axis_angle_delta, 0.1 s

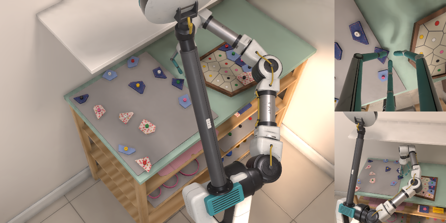R 758 -191 59, 0 -1 -100, -69 -73 0, 24, tips 0 -18 199, 16 9 200, -16 9 199. Base. Camera -278 423 1445, 52 -26 -81, -45 -89 0

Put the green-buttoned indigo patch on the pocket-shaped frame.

position: -0.4 3.6 -0.8; rotation: 0.98 0.18 -0.06 0.4; gripper: 2.4; thumb: 0.0 0.0 0.0; index: 0.0 0.0 0.0; middle: 0.0 0.0 0.0
base: 0.0 0.0 0.0
